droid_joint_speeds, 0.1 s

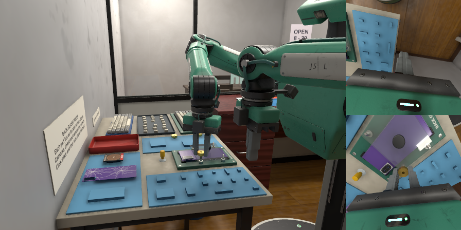R joints 113 10 -110 99 -69 71 -157, 513 48 54, 1 1 -100, -85 52 0, 23. L joints 124 58 -108 125 110 -89 65, 447 258 137, 1 0 -100, -2 100 0, 0. Torso joints 464. Base. Camera 692 735 377, -12 -95 -27, -99 13 -1

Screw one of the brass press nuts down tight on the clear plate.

[-0.02, 0.00, -0.02, 0.02, -0.03, -0.03, 0.02, 0.84, 0.00, 0.00, 0.00, 0.00, 0.00, 0.00, 0.00, 1.00, -0.001, 0.000, 0.000, 0.00]
